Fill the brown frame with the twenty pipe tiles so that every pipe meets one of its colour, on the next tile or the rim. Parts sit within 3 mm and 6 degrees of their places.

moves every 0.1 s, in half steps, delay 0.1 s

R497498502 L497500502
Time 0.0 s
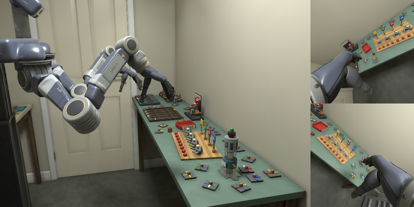C515 R501565495500600501594500533096t515488623i521606624m504606625r487607622l472604602e443563435 L465577603500600500406500467096t515512623i521394624m504394625r487393622l472396602e412571544

Lm500502500
Li498500500m500519499r500511501l500502501
Li496500500m500544485r500542494l502524507
L497498500i495500500m501555462r502564467l506554496
Lm502542456r503551448l507561468
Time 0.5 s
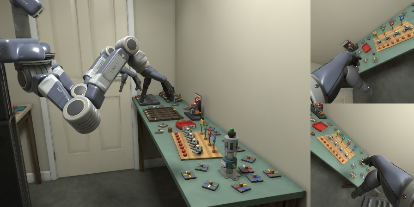C515 R501565495500600501594500533096t515488623i521606624m504606625r487607622l472604602e443563435 L465577603500600500406500467086t515512623i518395624m504427618r487422620l473410608e412572544

Li498500500m502518468r502524456l504538454
Lm501504487r501504479l502512463
Lm500501494l500500483
Lm500500496r500499495l501500494
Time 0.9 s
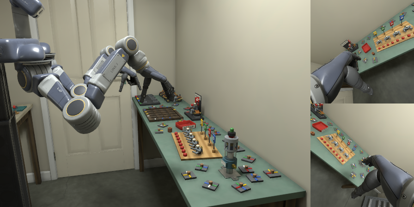C515 R501565495500600501594500533096t515488623i521606624m504606625r487607622l472604602e443563435 L465577603500600500406500467072t515512623i516395624m506456578r490461571l478461563e412572544

Rm500498500
Ri498500500m500481499r500489501l500498501 Lr500500498
Ri496500500m500456485r500458494l502476507 Lr500500499
Ri495500500m502445462r502437467l506446496
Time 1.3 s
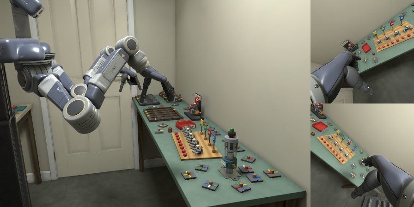C515 R501565495500600501594500533096t515488623i520606624m504594625r487600622l472602603e443563435 L465577603500600500406500467072t515512623i516394624m506456575r490460567l479461559e412572544

Rm502458456r503449447l507439468
Ri498500500m502482468r502476456l505461455
Rr501496479l501489465
Rm500499494l500501483
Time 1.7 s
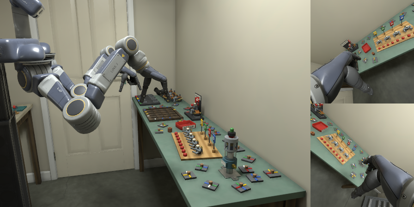C515 R501565495500600501594500533072t515488623i516604624m506544580r490540572l479538570e443563435 L465577603500600500406500467072t515512623i516394624m506456575r490460566l479461559e412572544

Rm500500496r500500498
Rr500501496l501500497 B502501499
B508503498
Rr500500498 B517506496
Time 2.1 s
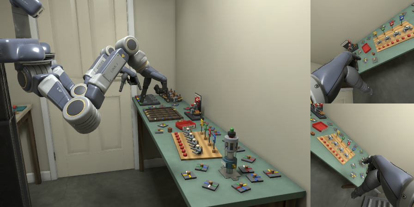C515 R501565495500600501594500533072t515488623i516605624m506544575r490540568l479539560e444563435 L465577603500600500406500467072t515512623i516394624m506456575r490460566l479461559e412572544

Rr500500499 B525508494
B532511492
B538513491
B544515489
